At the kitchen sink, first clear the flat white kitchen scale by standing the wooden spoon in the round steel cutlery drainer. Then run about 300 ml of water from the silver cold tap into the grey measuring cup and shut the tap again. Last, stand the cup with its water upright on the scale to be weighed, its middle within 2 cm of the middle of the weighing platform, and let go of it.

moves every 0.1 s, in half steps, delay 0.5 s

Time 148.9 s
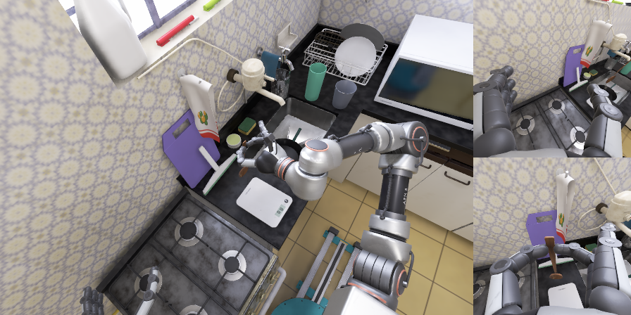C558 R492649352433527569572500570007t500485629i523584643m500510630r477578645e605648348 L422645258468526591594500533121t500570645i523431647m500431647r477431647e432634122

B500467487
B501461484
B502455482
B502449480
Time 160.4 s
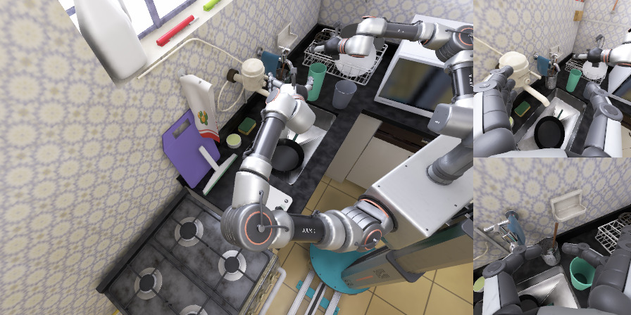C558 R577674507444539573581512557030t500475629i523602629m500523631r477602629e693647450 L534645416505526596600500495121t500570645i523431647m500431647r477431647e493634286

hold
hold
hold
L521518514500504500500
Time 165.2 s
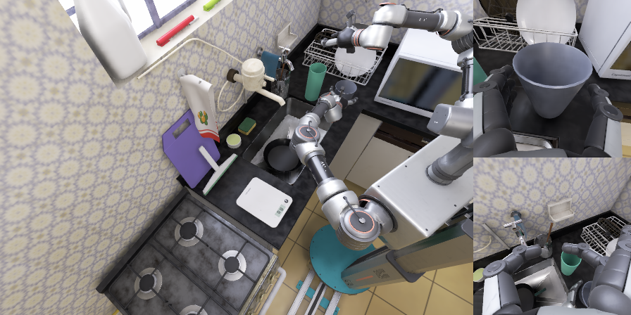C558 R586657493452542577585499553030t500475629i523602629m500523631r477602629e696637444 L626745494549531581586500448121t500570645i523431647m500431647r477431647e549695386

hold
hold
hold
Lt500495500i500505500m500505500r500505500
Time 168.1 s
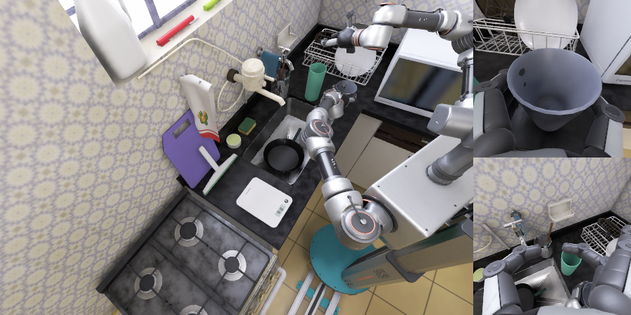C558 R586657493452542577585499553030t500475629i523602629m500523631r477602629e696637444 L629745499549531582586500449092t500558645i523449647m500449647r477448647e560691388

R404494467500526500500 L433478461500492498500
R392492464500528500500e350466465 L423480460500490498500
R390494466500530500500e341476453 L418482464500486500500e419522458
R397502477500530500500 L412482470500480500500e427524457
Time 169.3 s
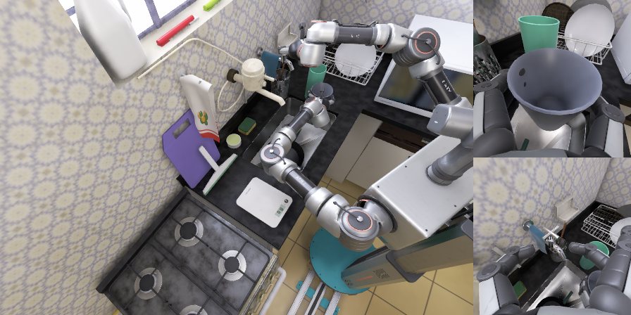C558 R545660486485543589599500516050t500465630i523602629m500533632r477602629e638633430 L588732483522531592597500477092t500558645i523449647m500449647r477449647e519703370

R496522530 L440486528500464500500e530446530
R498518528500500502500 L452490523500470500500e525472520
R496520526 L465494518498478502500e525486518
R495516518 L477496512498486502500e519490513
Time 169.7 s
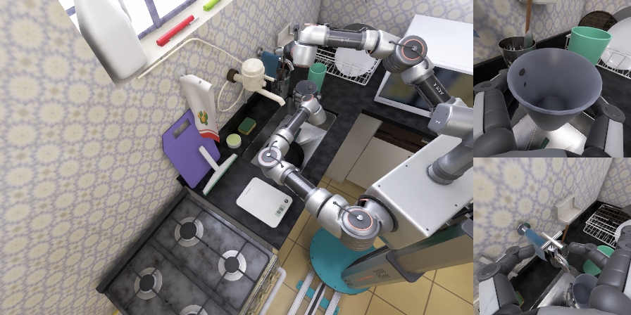C558 R543666496486543589599500515050t500465630i523602629m500533632r477602629e633640431 L571729486499531595600500501092t500558645i523449647m500449647r477449647e516705368

L492498503500494500500
L498500500
hold
hold
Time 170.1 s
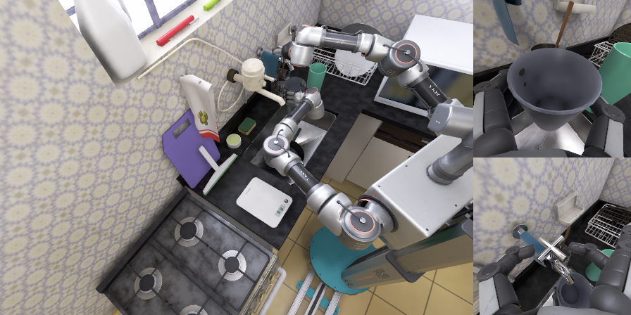C558 R542672504486543589599500515050t500465630i523602629m500533632r477602629e631645433 L556727492473531591596500528092t500558645i523449647m500449647r477449647e521693373

R502500500t500506499m500494499
R502500498t500512499m500489499
Rm500489499
Rt500507499m500494499
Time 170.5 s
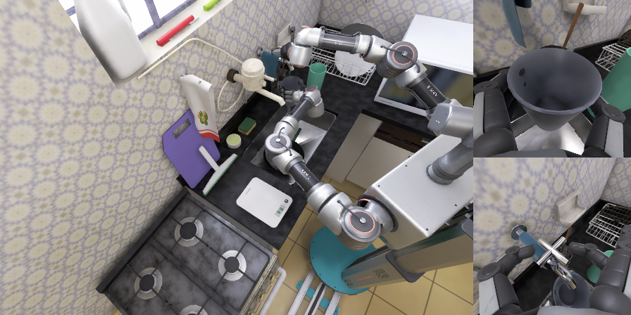C558 R541673506486542589599500515050t500465630i523602629m500533632r477602629e630647433 L554726493469531590595500533092t500558645i523449647m500449647r477449647e522692375

Rt500504499m500496499
R500500500500496498500
R500500500500478498500t500502500m500498500
R500500502500460500500t500498500m500499500
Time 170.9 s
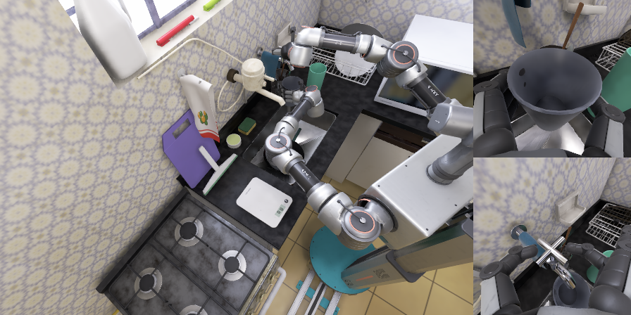C558 R541673506486542589599500516037t500471630i523602629m500526631r477602629e631646433 L554727493469531590595500533092t500558645i523449647m500449647r477449647e523692375

R502500502500452502500t500500499i500498502m500495499r500497502
R502502502498450502500t500502497i500494505m500493498r500494505
R498504500498450500500t500504497m500494499r500494505
R498504500500448500500i500494505m500496500r500494505
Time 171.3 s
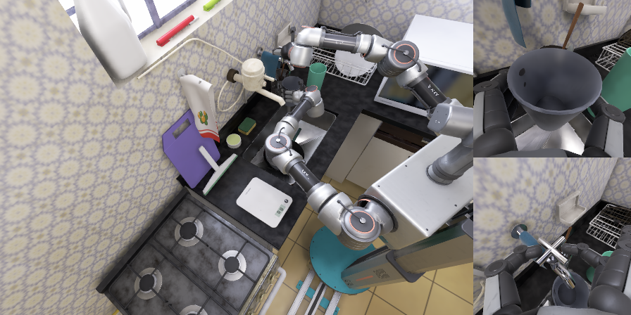C558 R541673505485542589599500517027t500476629i523602629m500521631r477602629e631646433 L554726493469531590595500533092t500558645i523449647m500449647r477449647e523692375

R498504498500448500500i500494505r500494505
R498504498498448500500i500493505r500493505
R498502498498448500500t500504497i500493505r500493504
R498502498500448502500r500493504
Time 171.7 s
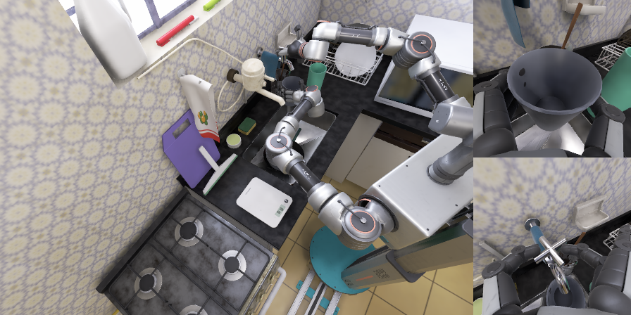C558 R541673505454543578586500551030t500473630i523599632m500521629r477599632e647645443 L554726493469531590595500533092t500558645i523449647m500449647r477449647e523692375

R498502500500448502500i500495503r500493504
R498502500500448502500i500497502r500493504
R498502500500448502500r500493504
R498502500500452502500i500498501r500494503
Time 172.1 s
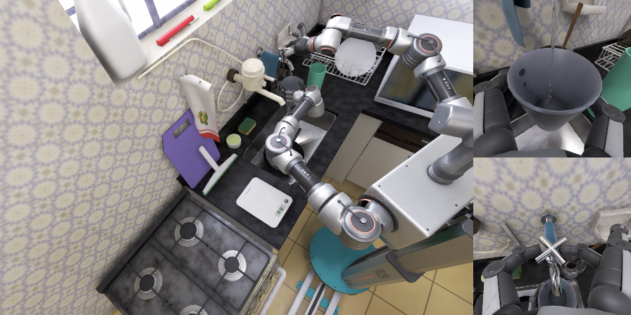C558 R540673505429543555561499579028t500474630i523591638m500521629r477591638e661653450 L554726493469531590595500533092t500558645i523449647m500449647r477449647e523692375

R498502498500470504500
R498502496500488502500 L500500498
Ri500498501m500497501 Lt500483501m500508500r500507500
hold
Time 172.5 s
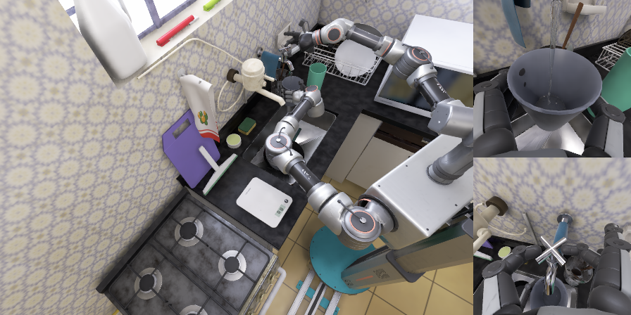C558 R540673504414544525528500596028t500475629i523587641m500520629r477583643e663669455 L554726493469531590595500533092t500558645i523449647m500449647r477449647e523692375

hold
R498502498
hold
hold
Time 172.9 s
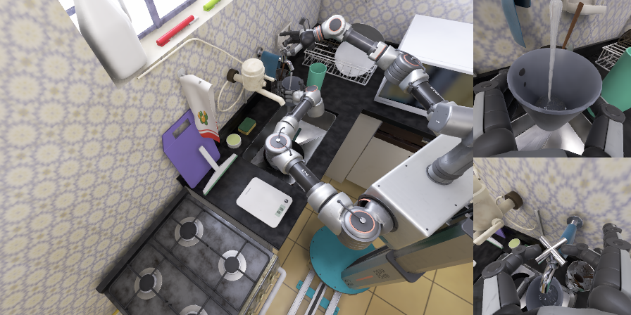C558 R540673504410543510511500599028t500474629i523585642m500520629r477579645e658676455 L554727493469531590595500533092t500558645i523449647m500449647r477449647e523692375

hold
hold
hold
hold
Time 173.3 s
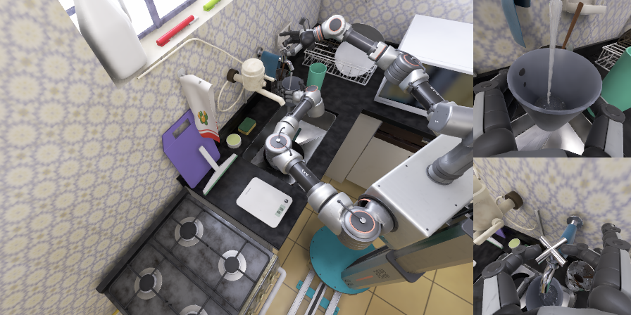C558 R540673504410543510511500599028t500474629i523583643m500520629r477578645e658676455 L554727493469531590595500533091t500558645i523449647m500449647r477449647e523692375

hold
hold
hold
hold
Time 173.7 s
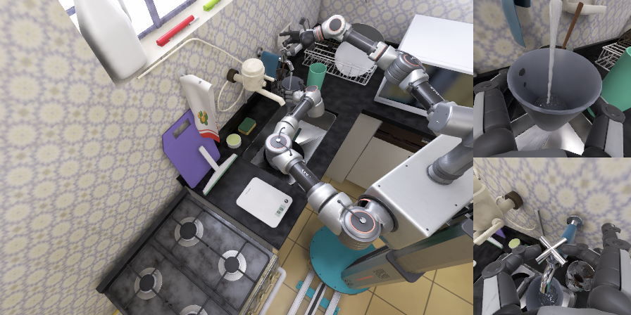C558 R540673504410543510511500599028t500474629i523583643m500520629r477578645e658676455 L554727493469531590595500533091t500558645i523449647m500449647r477449647e523692375

hold
hold
hold
hold
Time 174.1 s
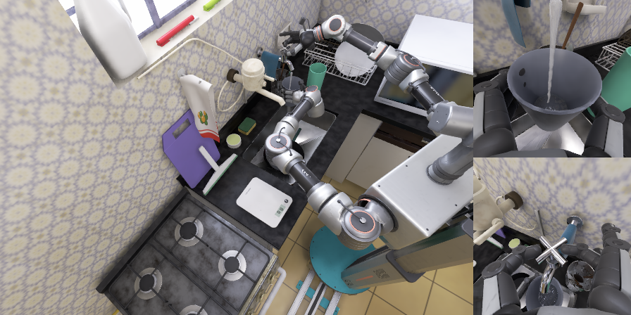C558 R540673504410543510511500599028t500474629i523583643m500520629r477578645e658676455 L554727493469531590595500533091t500558645i523449647m500449647r477449647e523692375

hold
hold
hold
hold
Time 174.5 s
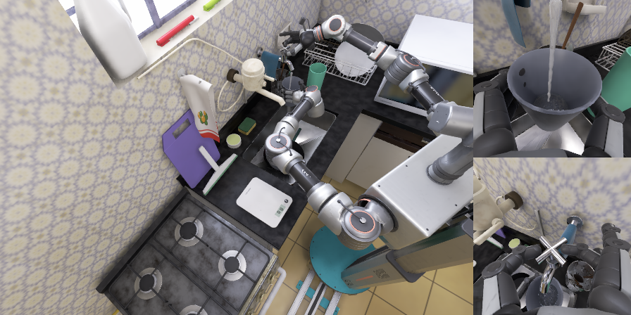C558 R540673504410543510511500599028t500474629i523583643m500520629r477578645e658676455 L554727493469531590595500533091t500558645i523449647m500449647r477449647e523692375

hold
hold
hold
hold
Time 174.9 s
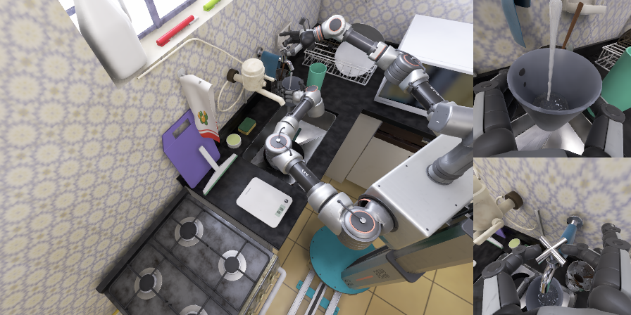C558 R540673504410543510511500599028t500475629i523583643m500520629r477578645e658676455 L554727493469531590595500533091t500558645i523449647m500449647r477448647e523692375

hold
hold
hold
hold
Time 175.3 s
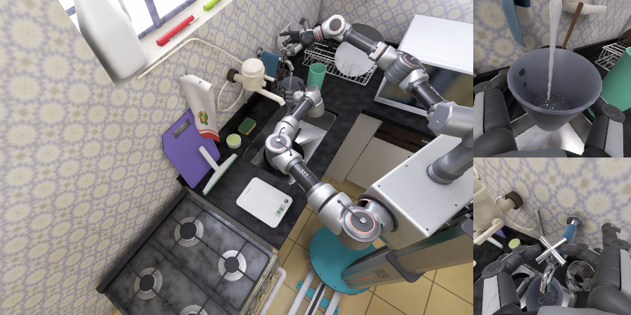C558 R540673504410543510511500599028t500475629i523583643m500520629r477578645e658676455 L554727493469531590595500533091t500558645i523449647m500449647r477448647e523692375

hold
hold
hold
hold
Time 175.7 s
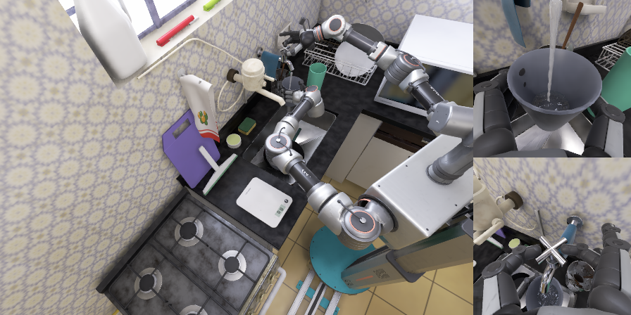C558 R540673504410543510511500599028t500475629i523583643m500520629r477578645e658676455 L554727493469531590595500533091t500558645i523449647m500449647r477448647e523692375

hold
hold
hold
hold
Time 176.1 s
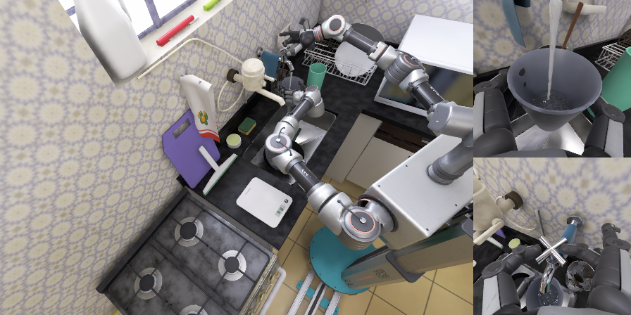C558 R540673504410543510511500599028t500475629i523583643m500520629r477578645e658676455 L554727493469531590595500533091t500558645i523449647m500449647r477448647e523692375

hold
hold
hold
hold
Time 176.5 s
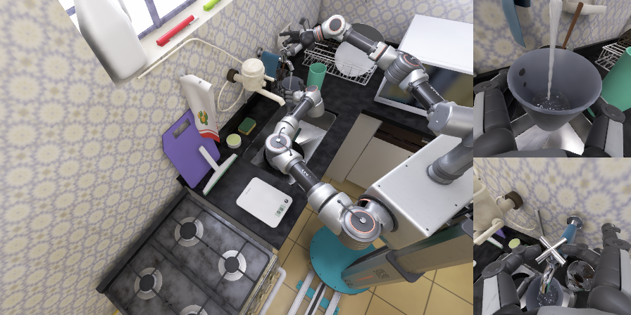C558 R540673504410543510511500599028t500475629i523583643m500520629r477578645e658676455 L554727493469531590595500533091t500558645i523449647m500449647r477448647e523692375

hold
hold
hold
hold
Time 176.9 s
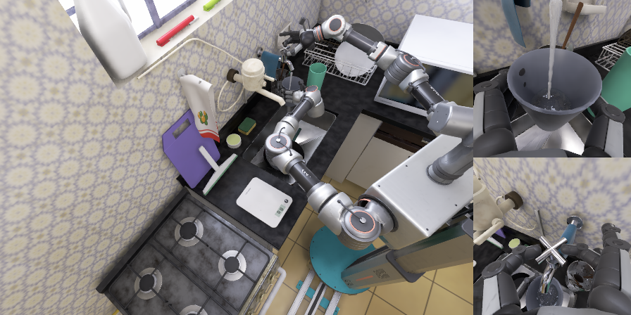C558 R540673504410543510511500599028t500475629i523583643m500520629r477578645e658676455 L554727493469531590595500533091t500558645i523449647m500449647r477448647e523692375

hold
hold
hold
hold
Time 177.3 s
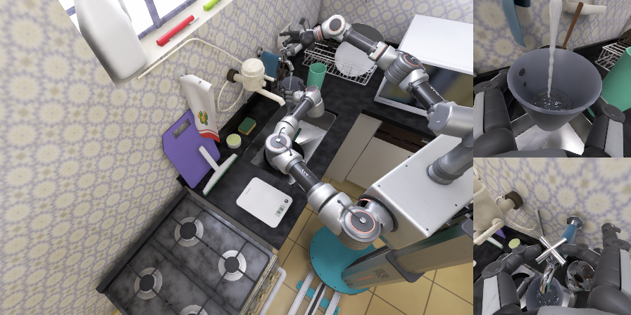C558 R540673504410543510511500599028t500475629i523583643m500520629r477578645e658676455 L554727493469531590595500533091t500558645i523449647m500449647r477448647e523692375

hold
hold
hold
hold
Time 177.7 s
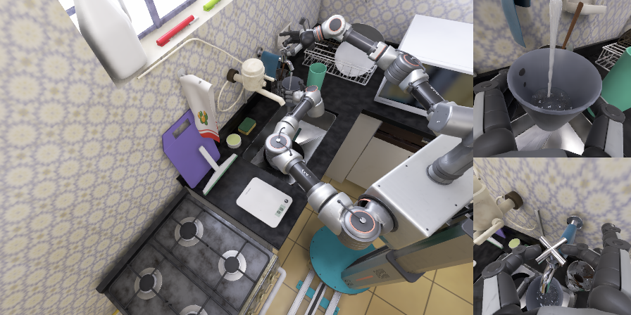C558 R540673504410543510511500599028t500475629i523583643m500520629r477578645e658676455 L554727493469531590595500533091t500558645i523449647m500449647r477448647e523692375

hold
hold
hold
hold
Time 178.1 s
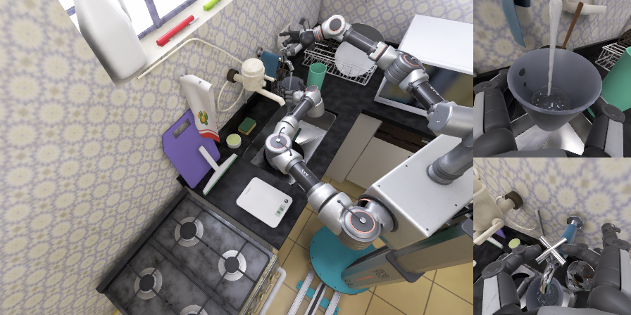C558 R540673504410543510511500599028t500475629i523583643m500520629r477578645e658676455 L554727493469531590595500533091t500558645i523449647m500449647r477448647e523692375

hold
hold
hold
hold
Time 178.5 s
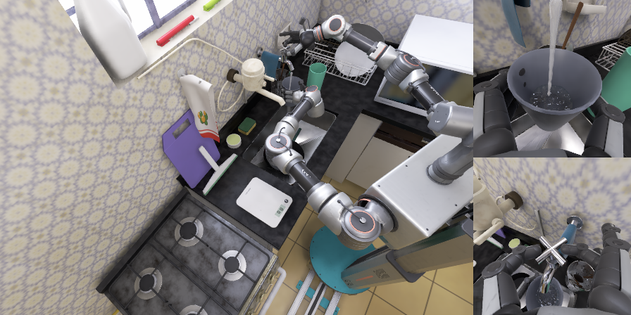C558 R540673504410543510511500599028t500475629i523583643m500520629r477578645e658676455 L554727493469531590595500533091t500558645i523449647m500449647r477448647e523692375

hold
hold
hold
hold
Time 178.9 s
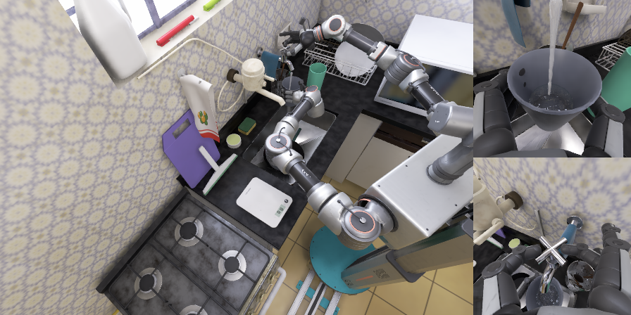C558 R540673504410543510511500599028t500475629i523583643m500520629r477578645e658676455 L554727493469531590595500533091t500558645i523449647m500449647r477448647e523692375

hold
hold
R498502498500502500500
R496504496500518500500
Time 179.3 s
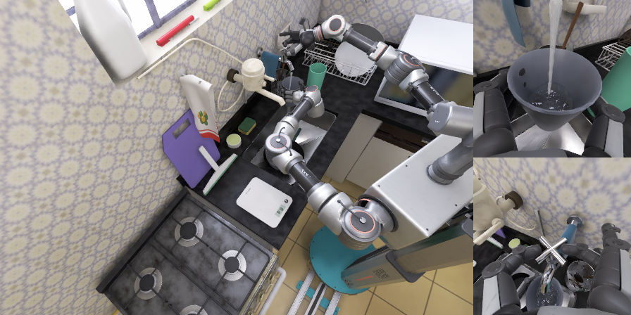C558 R540673504410543510511500599028t500475629i523583643m500520629r477578645e658676455 L554727493469531590595500533091t500558645i523449647m500449647r477448647e523692375

R496504494500534500500
R496504494498540500500m500498501r500501499
R496502496498544500500i500501499r500503498
R496502496500546500500t500502500m500493497
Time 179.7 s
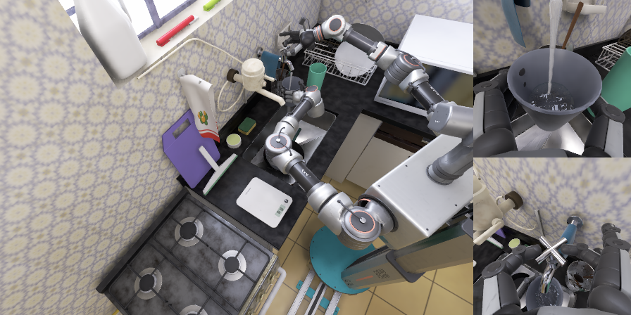C558 R540673504410543510511500599028t500475629i523583643m500520629r477578645e658676455 L554727493469531590595500533091t500558645i523449647m500449647r477448647e523692375

R498500496500546500500t500502501i500499500m500491496r500501500
R500502498500546500500i500497501r500499501
R500502500500546498500i500496502r500498502
R500502500500548498500i500496502m500491495r500498501
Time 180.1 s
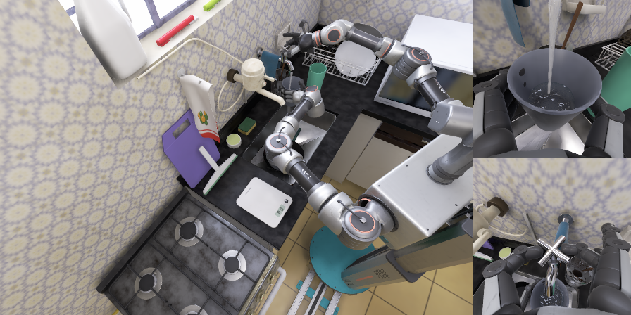C558 R540674504416543533536500593025t500477627i523583643m500521631r477579645e663670455 L554727493469531590595500533091t500558645i523449647m500449647r477448647e523692375

R500502500500548500500t500501501i500498501m500492496r500499500
R500500500500548500500i500500499r500501499
R500500500500550498500i500502499m500493496r500503499
R500500500500550498500t500501501i500503498r500503499
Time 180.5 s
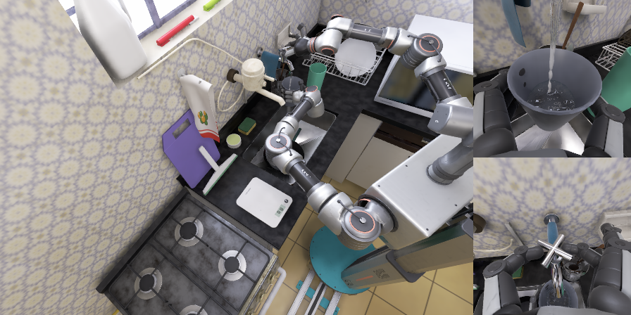C558 R540674504431542559565501576026t500478626i523581643m500522632r477580644e662653451 L554727493469531590595500533091t500558645i523449647m500449647r477448647e523692375

R500500500500548500500i500504499r500503499
R500500500500548500500i500503499r500503498
R502500500500550500500i500503499m500494497
R502500500500550500500i500502499r500502498
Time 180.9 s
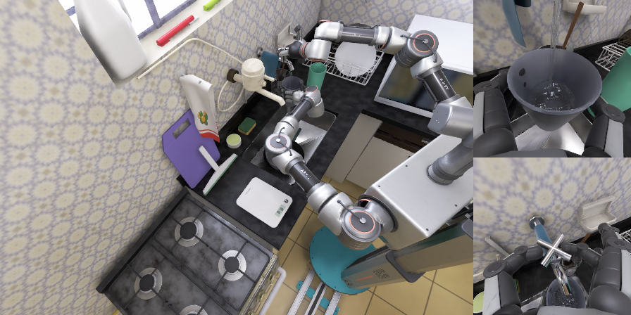C558 R540673505451542577585501553026t500478627i523579644m500522632r477579644e650645444 L554727493469531590595500533091t500558645i523449647m500449647r477448647e523692375

R500502500502546500500t500501501r500502499
R502502498502528500500
Ri500502499r500502499
hold
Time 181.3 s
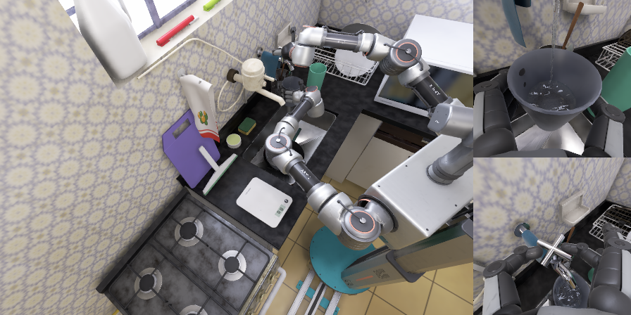C558 R541673505485543589599500517026t500477627i523584643m500521632r477583643e633645434 L554727493469531590595500533091t500558645i523449647m500449647r477448647e523692375

Ri500502498r500502499
Rt500501502i500502498m500494496r500502499
Ri500503498r500503499
R502502500500500500500t500500501m500495496r500502499 L502498498
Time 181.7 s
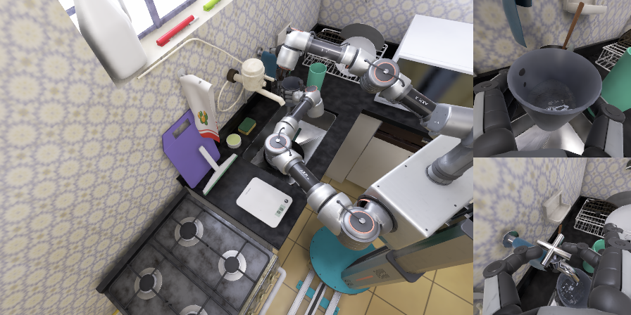C558 R541673505507542590600501492027t500477627i523585642m500522633r477586641e614653421 L553727493469531590595500533091t500558645i523449647m500449647r477448647e523692375

R504502502500486498500t500498502i500505497m500499497r500504497 L509500487
R506502502500472498500t500492503i500509493m500506498r500508494 L516502475500502500500e490488495
R508500501498480500500t500489504i500512491m500511500r500511491 L523504466e486484493
R506496498t500489503m500511501r500510492 L527504458500504500500e485484491
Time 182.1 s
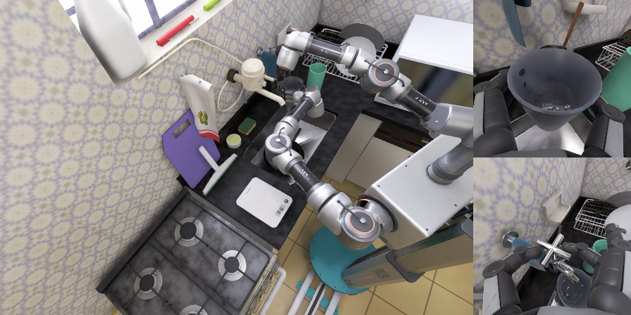C558 R541673505507542590600501492027t500477627i523587640m500522633r477588640e614653421 L554727493469531590595500533091t500558645i523449647m500449647r477448647e523692375

R499480482500498500500t500491502 L528504450500504500500e488478493
R501466464500496500500t500496500i500502498m500503500 L528506448500504500500e488478493
R515458453500496500500t500499500 L532506446e490482495
R532454448500494500500 L536506446500504500500e496474500
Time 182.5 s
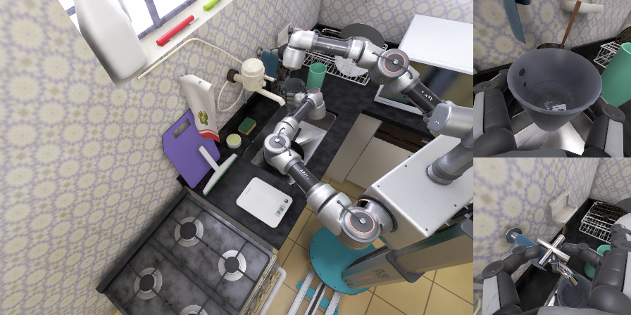C558 R542674505496542591600500505033t500473628i523595635m500524631r477594636e622649427 L556727489470531590595500532091t500558645i523449647m500449647r477448647e521691374

R552458448498490500500t500501500e574440509 L536508446498504500500e500476500
R568460447498486500500 L534506448498504500500e502476502
R582464442498484500500 L532506450500504500500e504476502
R592466440498484500500 L531506452e508482505
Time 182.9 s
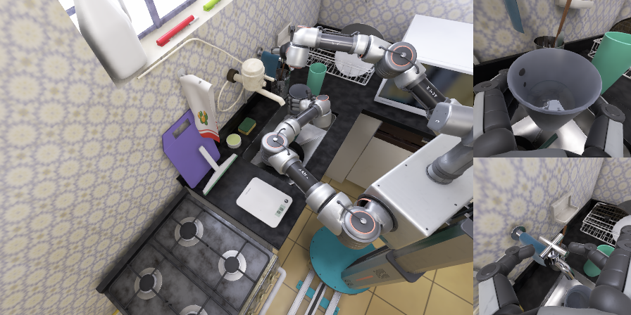C558 R542669500493542590600500508050t500465630i523602630m500533632r477602630e627644429 L562729479473531591596500529091t500558645i523449647m500449647r477448647e518687372

R592468442498484500500 L527504458500502500500e508484505
R586470448498484500500 L523504464e508486505
R567478459498488498500 L518504471498502500500e508490505
R546486471498492498500 L514502479e508492505
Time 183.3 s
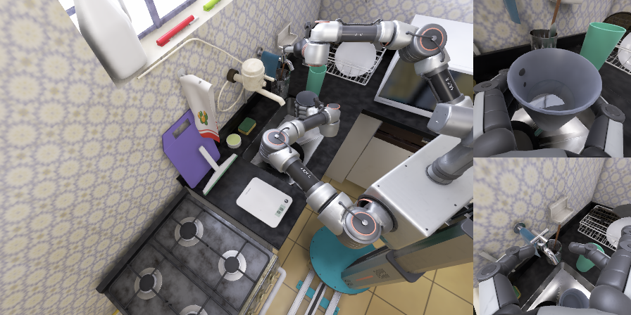C558 R554660488485542590599500517050t500465630i523603629m500533632r477602629e643631431 L570731467476531592597500525091t500558645i523449647m500449647r477449647e518682372

R523492486 L505502488e504496502
L500500496500500500500e504496502
R498500500500500500500
hold
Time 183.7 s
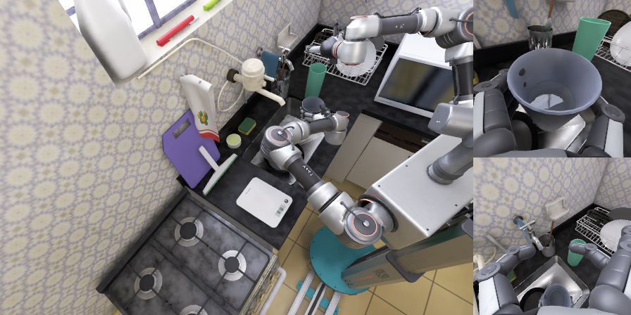C558 R573653476474542587596500529050t500465630i523603629m500533632r477602629e669622433 L576732458478531593597500523091t500558645i523449647m500449647r477449647e519679373

B500501500
B499504500
B496511500
B492519500
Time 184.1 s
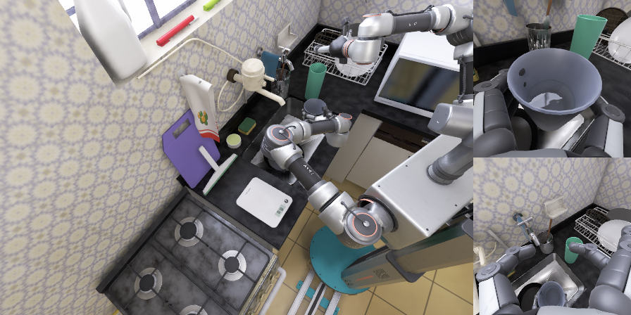C558 R578652473472542586595500531050t500465630i523603629m500533632r477602629e677620433 L577733456478531593597500523091t500558645i523449647m500449647r477449647e520678373

Lm500507500 B489526500
B487533500
B484540500
B482546500
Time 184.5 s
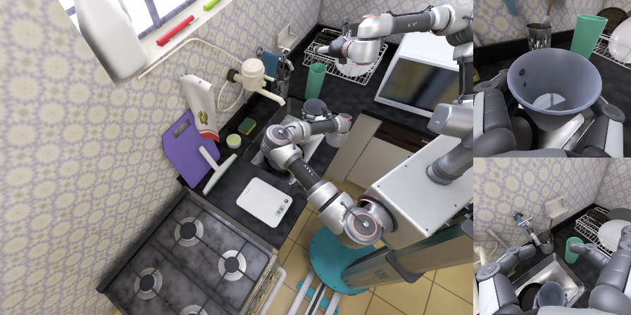C558 R577652473472542586595500531050t500465630i523603629m500533632r477602629e676621433 L577733455478531592597500523091t500558645i523449647m500449647r477449647e519677373

B480551500
B478554500
B477558500
B476561500
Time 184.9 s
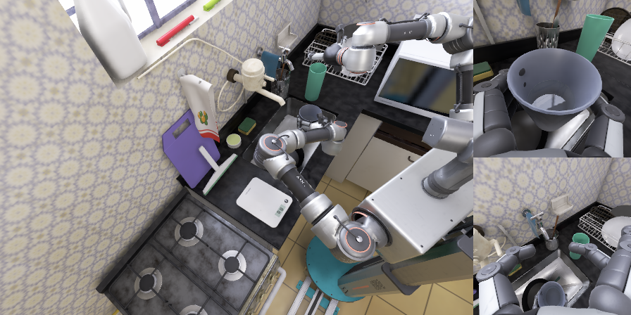C558 R569652462472542586595500531050t500465630i523603629m500533632r477602629e669621423 L568733444478531592597500523092t500558645i523449647m500449646r477448647e512677363

B474563500
B474564500
B475564500
B475562500
